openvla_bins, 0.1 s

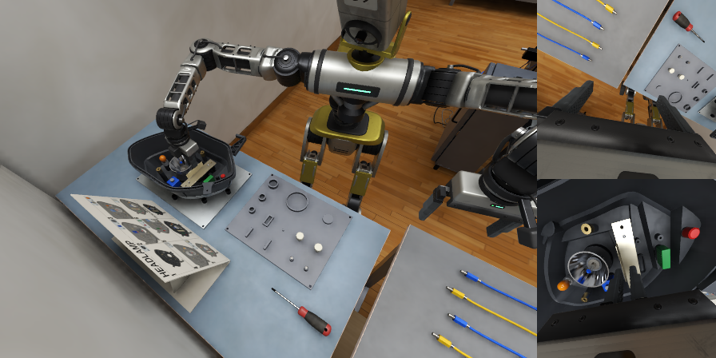R -278 -59 905, 6 57 82, 78 48 -39, 12. L 369 83 485, 7 57 82, -94 -23 23, 110. Base. Camera 836, -7 -57 -82

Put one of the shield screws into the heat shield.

141 132 112 129 132 133 29 128 128 128 128 128 128 255 128 128 128
